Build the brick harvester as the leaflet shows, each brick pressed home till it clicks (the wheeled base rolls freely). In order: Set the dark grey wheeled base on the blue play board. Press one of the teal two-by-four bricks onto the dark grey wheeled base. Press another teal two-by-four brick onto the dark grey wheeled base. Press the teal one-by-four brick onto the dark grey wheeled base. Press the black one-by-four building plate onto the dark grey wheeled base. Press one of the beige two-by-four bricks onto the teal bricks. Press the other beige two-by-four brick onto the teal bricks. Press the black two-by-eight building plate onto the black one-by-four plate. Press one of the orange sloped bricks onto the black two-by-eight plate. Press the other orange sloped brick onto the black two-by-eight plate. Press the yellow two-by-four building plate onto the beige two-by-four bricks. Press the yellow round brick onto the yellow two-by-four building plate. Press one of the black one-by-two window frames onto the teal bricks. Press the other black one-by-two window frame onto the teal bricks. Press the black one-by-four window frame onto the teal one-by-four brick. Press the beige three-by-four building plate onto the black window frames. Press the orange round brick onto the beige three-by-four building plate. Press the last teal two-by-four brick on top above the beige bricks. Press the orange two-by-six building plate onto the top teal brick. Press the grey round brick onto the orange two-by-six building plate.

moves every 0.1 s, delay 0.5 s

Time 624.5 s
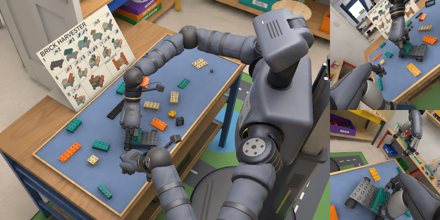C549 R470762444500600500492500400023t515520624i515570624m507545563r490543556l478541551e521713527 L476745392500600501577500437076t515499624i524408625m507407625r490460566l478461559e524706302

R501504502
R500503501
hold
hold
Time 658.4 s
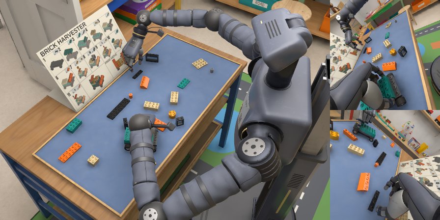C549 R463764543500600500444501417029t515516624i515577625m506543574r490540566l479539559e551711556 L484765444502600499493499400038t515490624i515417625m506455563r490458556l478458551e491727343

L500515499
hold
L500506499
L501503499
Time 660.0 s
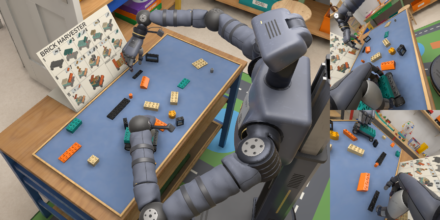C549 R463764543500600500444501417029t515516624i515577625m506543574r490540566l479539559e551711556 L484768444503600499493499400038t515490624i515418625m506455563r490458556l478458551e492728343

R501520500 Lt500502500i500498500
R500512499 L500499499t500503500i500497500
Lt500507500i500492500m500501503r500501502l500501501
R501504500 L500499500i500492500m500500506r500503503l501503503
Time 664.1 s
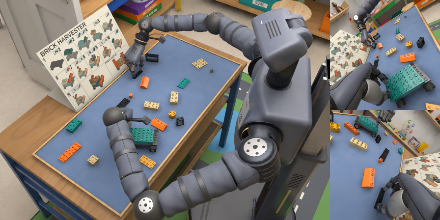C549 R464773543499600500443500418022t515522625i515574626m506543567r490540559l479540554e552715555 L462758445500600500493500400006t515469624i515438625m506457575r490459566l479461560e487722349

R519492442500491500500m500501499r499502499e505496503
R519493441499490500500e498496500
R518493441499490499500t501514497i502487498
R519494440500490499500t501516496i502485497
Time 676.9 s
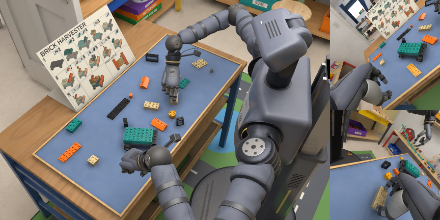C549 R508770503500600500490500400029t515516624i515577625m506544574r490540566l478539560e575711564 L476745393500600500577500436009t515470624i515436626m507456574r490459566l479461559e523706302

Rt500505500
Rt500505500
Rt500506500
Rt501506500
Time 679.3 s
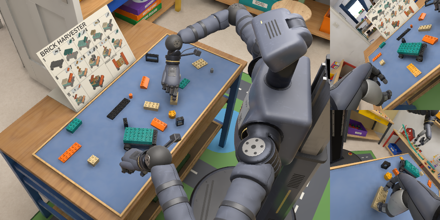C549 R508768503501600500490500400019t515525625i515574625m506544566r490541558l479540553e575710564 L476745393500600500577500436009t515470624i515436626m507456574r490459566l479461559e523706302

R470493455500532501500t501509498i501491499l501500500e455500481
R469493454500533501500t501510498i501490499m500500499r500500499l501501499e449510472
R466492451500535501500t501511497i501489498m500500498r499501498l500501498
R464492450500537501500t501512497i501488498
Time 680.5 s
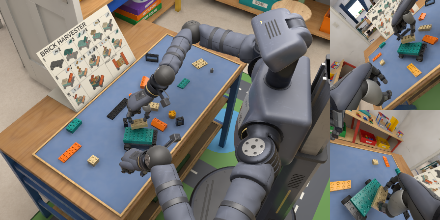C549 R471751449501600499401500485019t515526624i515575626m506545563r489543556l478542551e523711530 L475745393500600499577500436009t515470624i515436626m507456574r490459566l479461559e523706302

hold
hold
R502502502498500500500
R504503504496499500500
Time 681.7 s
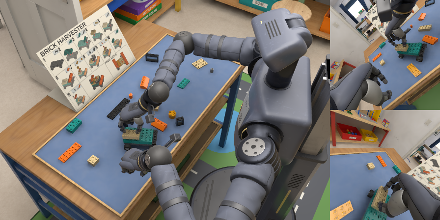C549 R466755441500600495400500508020t515526624i515575626m506545563r489543556l478542551e517713519 L476745393500600500577500436009t515470624i515436626m507456574r490459566l479461559e523706302

R500503499
hold
R500503498
hold
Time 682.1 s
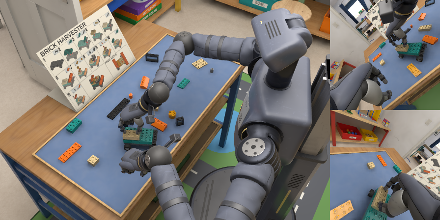C549 R466756441500600495400500508020t515526624i515575626m506545563r489543556l478542551e517714519 L476745393500600500577500436009t515470624i515436626m507456574r490459566l479461559e523706302

R500504499
R500505500
R501507501
R501510501
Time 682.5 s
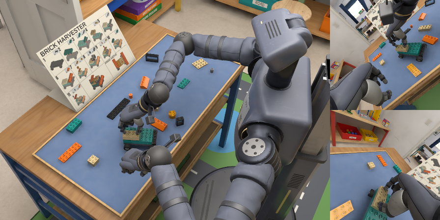C549 R466756441500600495400500508020t515526624i515575625m506545563r489543556l478542551e517714519 L476745393500600500577500436009t515470624i515436626m507456574r490459566l479461559e523706302

R500513500
R500516500
R500518501
R501520501
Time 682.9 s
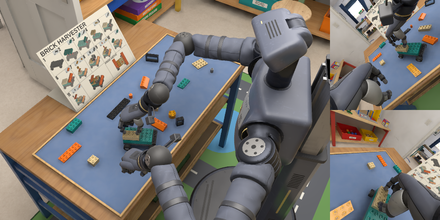C549 R466756441500600495400500508019t515526624i515576625m506545563r489543556l478542551e517714518 L476745393500600500577500436009t515470624i515436626m507456574r490459566l479461559e523706302

R501522501
R501524500
R501524500501500497500
R502523500
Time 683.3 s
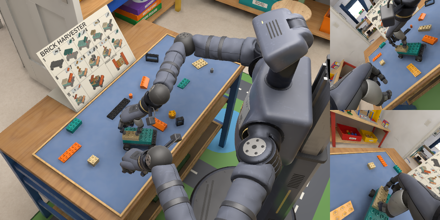C549 R466757441498600494400499508019t515527624i515577625m506545563r489543556l478542551e517715518 L476745393500600500577500436009t515470624i515436626m507456574r490459566l479461559e523706302

R502519500
R501514500
R501509500
R501505500
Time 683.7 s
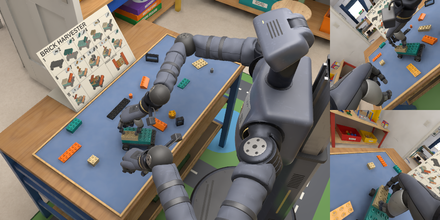C549 R465757441497600494400498508018t514529623i514579625m506545563r489543556l478542551e517716519 L476745393499600500577500436009t515470624i515436626m507456574r490459566l479461559e523706302

R501504500
hold
hold
hold
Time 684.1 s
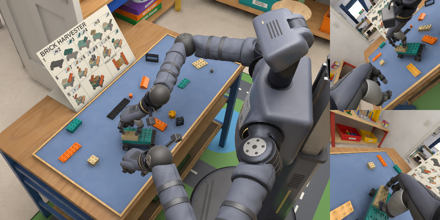C549 R466757441498600494400498508018t514529623i514579625m506545563r489543556l478542551e517716519 L476745393499600500577500436009t515470624i515436626m507456574r490459566l479461559e523706302

hold
R500504500t501509498i501488498m500499501
R500503500t501502499i501493499m500499504r500500502l501498502
Rt500493500i500498500m500500507r501498507l501498506
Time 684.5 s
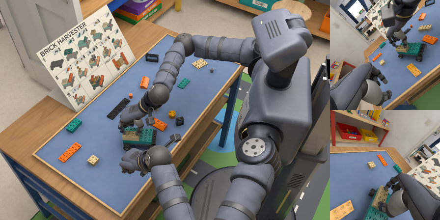C549 R466757441500600495400500508019t515527624i515577625m506545563r489543556l478542551e517715519 L476745393500600500577500436009t515470624i515436626m507456574r490459566l479461559e523706302

R500502500t500491500i500501500m500499509r501498509l501498507
Rt500491500m500499508
R500501500t501492500i500504500r500499503
R500499500t500497500l500500501
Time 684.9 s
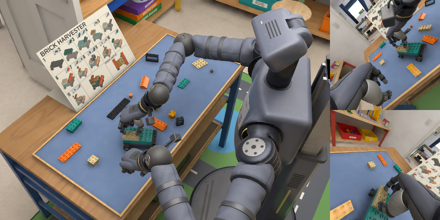C549 R466757441500600495400500508019t515526624i515576625m506545564r489543556l478542551e517715518 L476745393500600500577500436009t515470624i515436626m507456574r490459566l479461559e523706302

R500496500t500500501l500500501
R500488500i500500501e498487501
R501482503t500501500i500499500e498485501
R507487518501502500500i500499500e506491515
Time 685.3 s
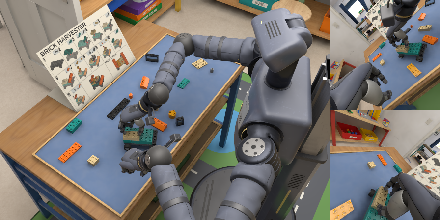C549 R466757441500600495400501508027t515517624i515576625m506543574r491541565l479539558e517715518 L476745393500600500577500436009t515470624i515436626m507456574r490459566l479461559e523706302

R513495536501503500500e516496531
R517502552501504500500e526498543
R520505560501505499500e534499548
R522506562502505499500e540498548
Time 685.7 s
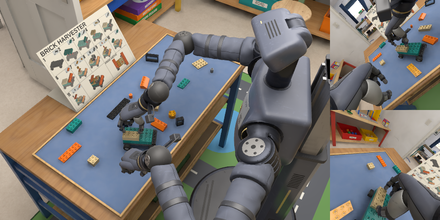C549 R466753441500600495400501508030t515516625i515578626m506543575r490540566l479539559e517713518 L475745393500600500577500436009t515470624i515436626m507456574r490459566l479461559e523706302

R521506561502505500500e544498544
R520509558502505500500e545497538
R518512551502504499500
R511517531
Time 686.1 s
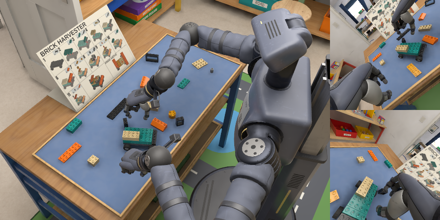C549 R472751459500600496401500513029t515516624i515577625m506543575r490540566l479539559e523711530 L475745393500600500577500436009t515470624i515436626m507456574r490459566l479461559e523706302

R503520510
R500515501
hold
hold
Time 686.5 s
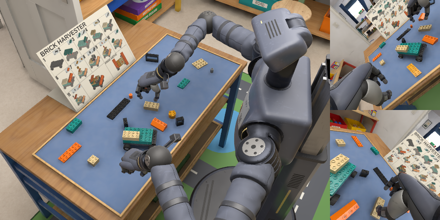C549 R481754485500600499402500521029t515516624i515577625m506543575r490540566l479539559e542711550 L476745393500600500577500436009t515470624i515436626m507456574r490459566l479461559e523706302

hold
R499508499500501501500
R499515498
R500518499
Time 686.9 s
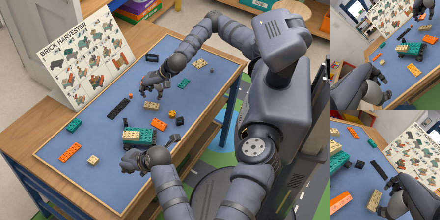C549 R483760491500600500402501521029t515516624i515577625m506543575r490540566l479539559e550713555 L475745393500600500577500436009t515470624i515436626m507456574r490459566l479461559e523706302

R501518500
R501516500
R500513499
R500508500
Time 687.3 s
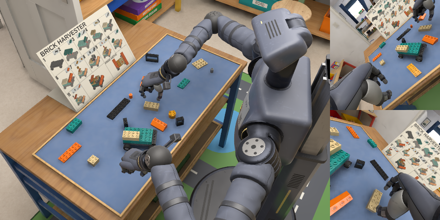C549 R483762490500600500402500522029t515516624i515577625m506543575r490540566l479539559e550714554 L476745393500600500577500436009t515470624i515436626m507456574r490459566l479461559e523706302

hold
hold
hold
Rt500505500i500495500
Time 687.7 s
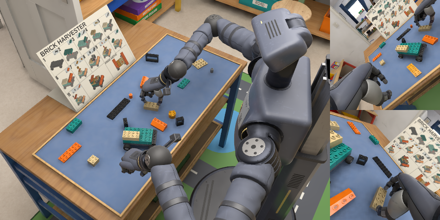C549 R483769490500600500402500522029t515516624i515577625m506543575r490540566l479539559e550717554 L476745393500600500577500436009t515470624i515436626m507456574r490459566l479461559e523706302

hold
Ri500495500
Rt500504500i500495500
Rt500504500i500499500
hold
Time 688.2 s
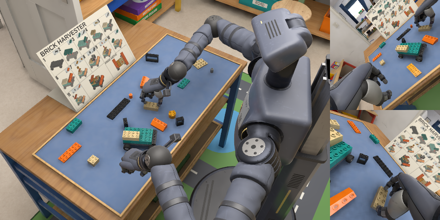C549 R483770490500600500402500522029t515516624i515577625m506543575r490540566l479539559e551718554 L476745393500600500577500436009t515470624i515436626m507456574r490459566l479461559e523706302

Rt501504500
R500502500t501505500
hold
Rt500505500
Rt501503499i501496499
Rt501507499i501492499m500500498r500500499l500500499
Rt501511497i501488498m500500497r500500497l501500497
Rm500500497
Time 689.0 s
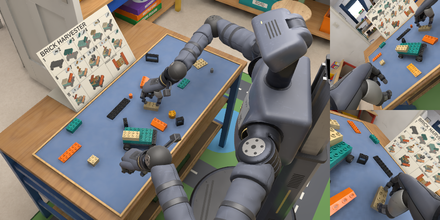C549 R483770490500600500402500522021t514523625i515575626m506543575r490540566l479539559e551718554 L476745393500600500577500436009t515470624i515436626m507456574r490459566l479461559e523706302

Ri501489498m500500497r500500497l501501497
Rm500500497r500500497l501500498
Rm500500497l500500498
Rm500500497r500500497l500500498
hold
R500496500m500500497r500501497l500501498
R500486500
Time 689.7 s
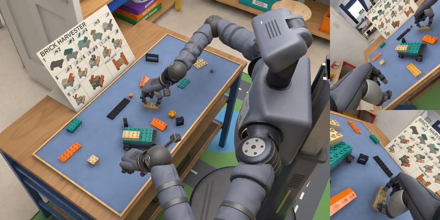C549 R483770490500600500402500522020t515524624i515574625m507543571r490540563l479539556e551718554 L476745393500600500577500436009t515470624i515436626m507456574r490459566l479461559e523706302

R496476492500499500500t501508499i501493499m500500497l500501498e489485497
R490469478500498500500t501505499i501495499m500501498r499502499l500501499
R484470464501497500500m500501500r499501501l500500501
R480476453501496500500m500500502
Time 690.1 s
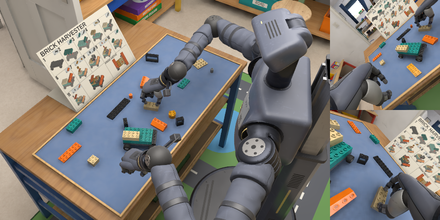C549 R483770490500600500402500522020t515524624i515574625m507544567r491540559l479540554e551718554 L476745393500600500577500436009t515470624i515436626m507456574r490459566l479461559e523706302

R477480447500495500500r500500502e456489463
R477481446500495500500
R479483449500495500500
R480486453500495500500
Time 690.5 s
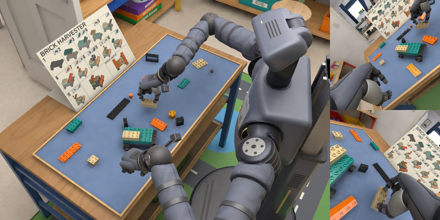C549 R480758484499600500402499520020t515524624i515574625m507544564r490542557l478541552e545714552 L476745393500600500577500436009t515470624i515436626m507456574r490459566l479461559e523706302

R485495465
R493508483499499501500
R499514496m500500501r500500501l501500501
hold
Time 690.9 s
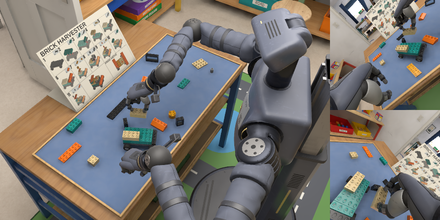C549 R470749461500600500401500513020t515524624i515574625m507544566r490542559l478541553e526710535 L475745393500600500577500436009t515470624i515436626m507456574r490459566l479461559e523706302

hold
hold
R501502502498499500500e502497504
R502503504497498499500
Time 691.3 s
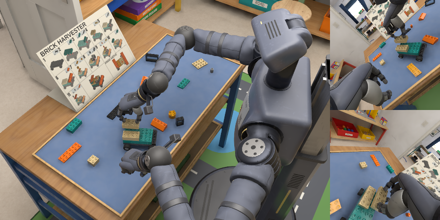C549 R465748448500600500400500509020t515524624i515574625m507544566r490542559l478541553e518709522 L475745393500600500577500436009t515470624i515436626m507456574r490459566l479461559e523706302

R501503504
R501504501
R500505499
R500506499
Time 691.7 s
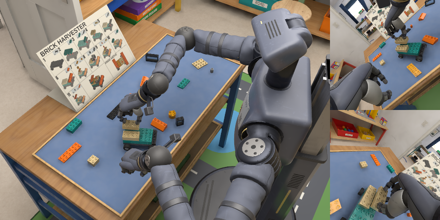C549 R465749448500600500400500509020t515524624i515574625m507544567r490542560l479541554e518710522 L475745393500600500577500436009t515470624i515436626m507456574r490459566l479461559e523706302

R500507500
R500509500
R500510500
R500509499
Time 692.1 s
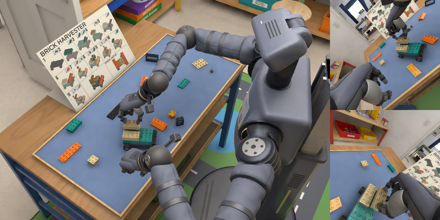C549 R466751449500600497400501507020t515524624i515574625m507544567r490542560l479541554e519711525 L476745393500600500577500436009t515470624i515436626m507456574r490459566l479461559e523706302

R500506500
hold
R500503500
hold
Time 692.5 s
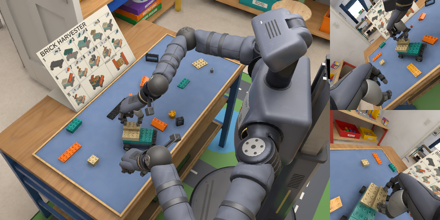C549 R466754449501600497400501507020t515524624i515574625m507544567r490542560l479541554e520712524 L476745393500600500577500436009t515470624i515436626m507456574r490459566l479461559e523706302

R500502499
R500502499
hold
R501503499
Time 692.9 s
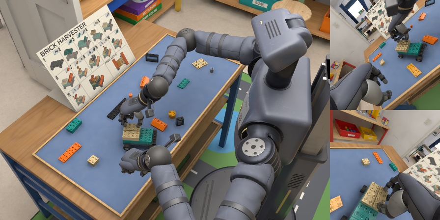C549 R465755449500600497400501507020t515524624i515574625m507544567r490542560l479541554e520714524 L476745393500600500577500436009t515470624i515436626m507456574r490459566l479461559e523706302

Rt500507499i500494499r500500499
R500504500t501508499i501492499m500500499l500500499
R500507500t501509499i501491499m500501498r500501498l500500498
R500510500t501510498i501490499m500500497r500501497
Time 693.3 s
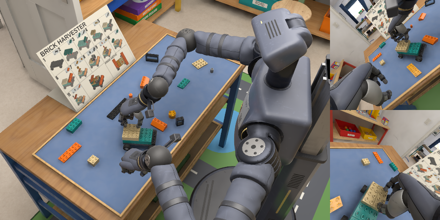C549 R465756449500600497400501508020t515524624i515574625m507544567r490542560l479541554e520714524 L476745393500600500577500436009t515470624i515436626m507456574r490459566l479461559e523706302

R501512500t501511498m500500497l500501498
R501515500i502489498m500501498
R500518501r499501499
R500520501
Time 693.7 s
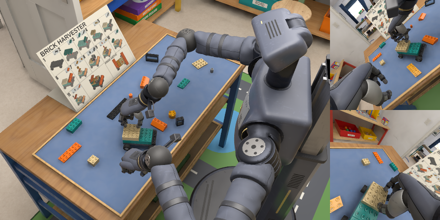C549 R465756449500600497400500508020t515524624i515574625m507544567r490542559l479541554e520714524 L476745393500600500577500436009t515470624i515436626m507456574r490459566l479461559e523706302

R501521500
R502524500
hold
hold
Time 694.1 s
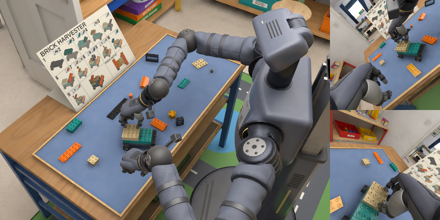C549 R465757449499600497400499508020t514525624i514574625m507545563r490543557l478542551e520715524 L476745393500600500577500436009t515470624i515436626m507456574r490459566l479461559e523706302

R501519500
R502514500
R501509500e499496500
R501504500
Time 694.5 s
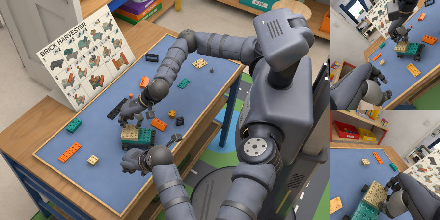C549 R465757449498600497400498508019t514526624i514576625m507545563r489543557l478542551e520716524 L476745393499600500577500436009t515470624i515436626m507456574r490459566l479461559e523706302

hold
hold
R501504499
hold
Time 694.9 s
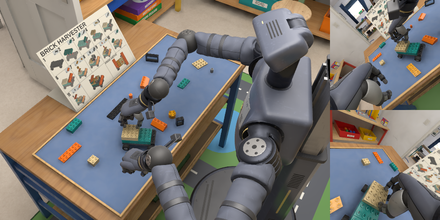C549 R465757449499600497400499508020t514525624i514575625m507545563r489543557l478542551e520715524 L476745393500600500577500436009t515470624i515436626m507456574r490459566l479461559e523706302

hold
R500503499t501510498r500500499 L499502499501500499500i500501500
Rt501506499i501492499m500499502r500499501l501499501 L499501498t500499500
R500502499t501499500i501498500m500499506r501496504l501499504
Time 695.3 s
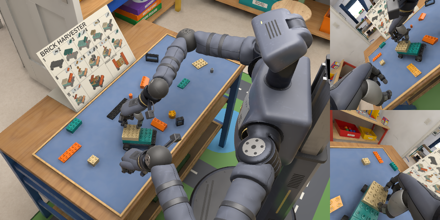C549 R466757449500600497400500508020t514525624i515574625m507545563r489543557l478542551e520714524 L476745393500600500577500436009t515470624i515436626m507456574r490459566l479461559e523706302

Rt500494500i500502500m500498508r500498508l500499505
R500501500t501493500m500499508r500499507l500499504
Rt501492500i501503500m500500506
R500499500t501494500i500502500r500500502l500500502
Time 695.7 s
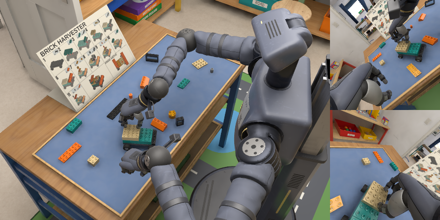C549 R466757449500600497400500508020t514524624i515574625m507545563r489543556l478542551e520714524 L476745393500600500577500436009t515470624i515437626m507456574r490459566l479461559e524706302

R500496500r500500502l500500502
R500487500t501499500
R501480500t500502500
R501485500l501500501
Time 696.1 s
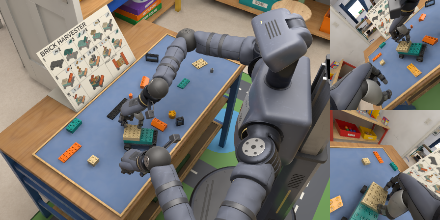C549 R466757449500600497400501508025t514519624i515575625m507543572r490540564l478540556e520714524 L475745392501600500577500436007t515469624i515437626m507456574r490459566l479461559e524705302

hold
Rl501499501
hold
hold
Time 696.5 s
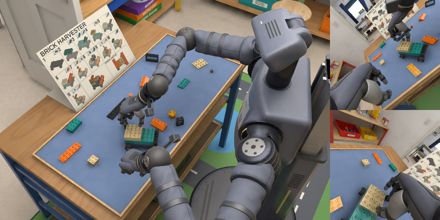C549 R465752449500600497400501507030t515515624i515577625m507544575r490540566l478540558e519712524 L475745392501600500577500436007t515469624i515437626m507456574r490459566l479461559e524705302

hold
Rt500499500i500501500
Rt500493501i502508502m499501511
Rt500483502i504517502m498514535
R500501500t500476500i507524500m499537547
Rt500478497i506517498m501557537
Ri505512497m502549516
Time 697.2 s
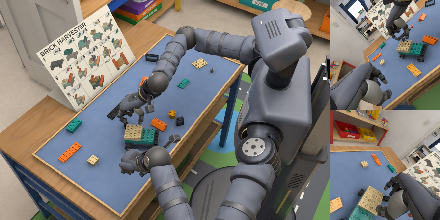C549 R466750449500600497400501507028t515517624i515577625m507544575r490540566l479539560e519710524 L475745392501600500577500436007t515469624i515437626m507456574r490459566l479461559e524705302

hold
Rm500511499
hold
hold
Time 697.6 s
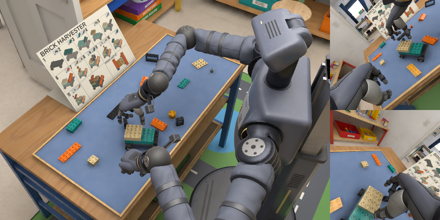C549 R466750449500600497400501507059t515501626i519594627m505556609r490540566l479539560e519710524 L475745393501600500577500436007t515469624i515437626m507456574r490459566l479461559e524705302

hold
hold
R495502510500492500500t500512501i500488501m500492500
R489504522500483501500t500517501i500484501m500488500
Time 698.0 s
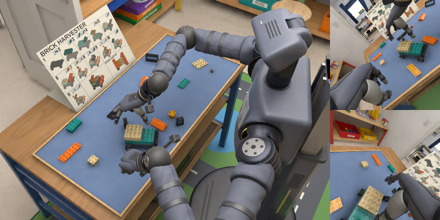C549 R466750449500600497400501507096t515488623i523606624m506605625r490540566l479539560e519710524 L475745393501600500577500436007t515469624i515437626m507456574r490459566l479461559e524705302

R483507536500473500500t500515501i500485501m500488500
R480508545500465500500t500513500i500487500m500488500e527493536
R479507546500465501500t500514500i500487500m500488500e524490530
R480505542500468501500t500506500i500490500m500488500
R481506539500469501500t500505500m500489500
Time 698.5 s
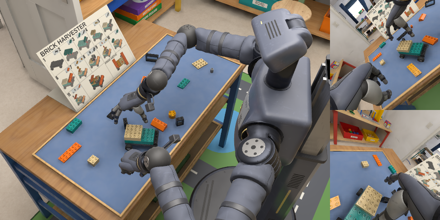C549 R464750452501600498400501499091t515494624i524599625m506602625r490540566l479539560e520711526 L475745392501600501577500436007t515469624i515437626m507456574r490459566l479461559e524705302

R481510539501470501500t500503500m500495500
R481514539501470501500m500496500
R486517527500477501500i500498500m500499500r500500499
R494521511500489501500t500507499i500496499m500496499r500500497l500500498
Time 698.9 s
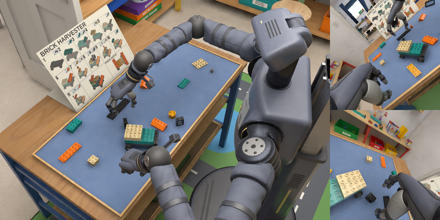C549 R456753470501600499412501452056t515512624i524581625m506586625r490540566l479539560e531709540 L475745393500600500577500436007t515469624i515437626m507456574r490459566l479461559e524705302

R500517502t500502500i500499500m500499500r500500499l500501500
R501508500t500499500i500502500r500500501l500500501
Rl500500501
hold
